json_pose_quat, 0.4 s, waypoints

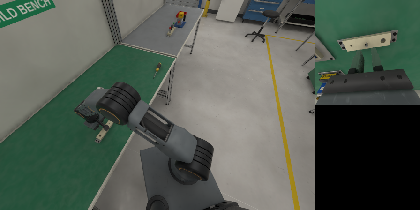R 401 408 61, 0 0 -100, -79 61 0, 22. Base. Camera 10 148 737, 55 -15 -82, -26 -97 0
{"arm": {"position": [0.401, 0.408, 0.061], "rotation": [0.001, 0.440, -0.898, 0.000], "gripper": 0.022}, "base": [0.000, 0.000, 0.000]}

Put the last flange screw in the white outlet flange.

{"arm": {"position": [0.400, 0.408, 0.037], "rotation": [0.001, 0.439, -0.899, 0.000]}}
